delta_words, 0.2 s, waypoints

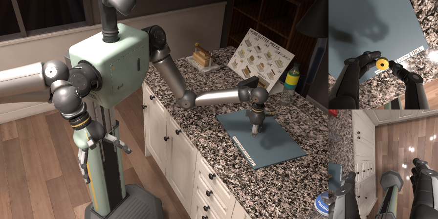R -169 736 641, 39 90 -18, -83 26 -49, 126, tips 0 -75 145, 23 74 147, 0 74 147, -23 74 147. L 470 1079 1150, 10 99 3, -32 6 -94, 23, tips 0 20 144, 23 -14 145, 0 -22 147, -23 -84 142. Base. Camera 1187, 1 63 77, 100 -1 0

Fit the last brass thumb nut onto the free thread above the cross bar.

R right 0 tipaway 0i500500500m500500500r500500500 L left 20 up 20 away 100 tipnear 1 ccw 25 tipright 5 close 15t500495499i500500500m500509498r500504502 B499501500
